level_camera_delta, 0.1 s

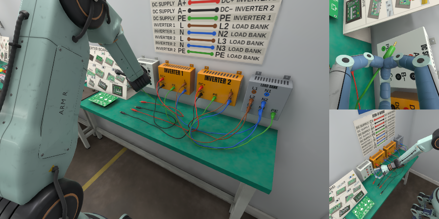R -179 345 778, -25 38 89, 79 -45 41, 0, tips 0 -9 133, 5 3 131, -7 7 134. Camera 519, -4 58 81, 100 6 0

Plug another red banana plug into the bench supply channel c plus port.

R490501507504527500503t500514489i485491487m517487483
